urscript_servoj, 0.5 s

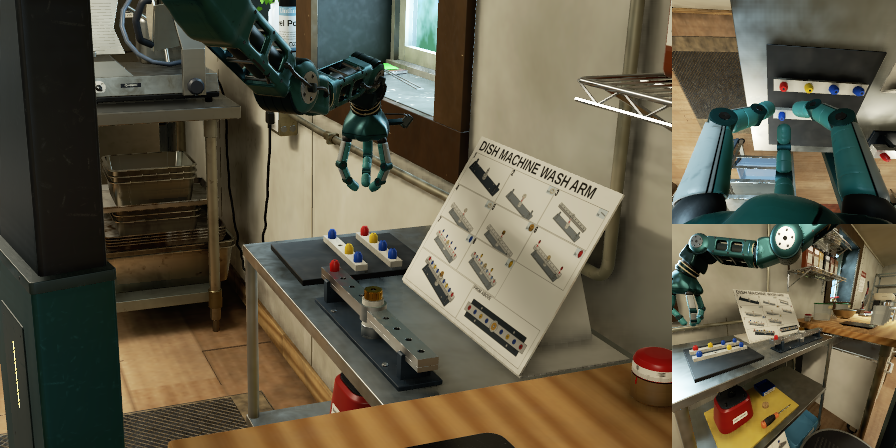R joints -28 47 49 17 -58 153, 599 308 135, 0 1 -100, -64 -77 -1, 25, tips 0 -21 153, 18 10 152, -18 10 152. Torso joints 801. Base. Camera -440 -1240 621, 51 81 -29, 85 -53 1
servoj([-0.4885, 0.8151, 0.8476, 0.2967, -1.0185, 2.6774])
rq_move(211)
set_thumb([0.000, -0.021, 0.153])
set_index([0.018, 0.010, 0.152])
set_middle([-0.018, 0.010, 0.152])
set_torso([0.801])
set_base([0.000, 0.000, 0.0000])

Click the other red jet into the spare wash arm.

servoj([-0.4886, 0.8153, 0.8652, 0.2937, -1.0344, 2.6829])
set_torso([0.748])
set_base([0.000, 0.000, 0.0001])
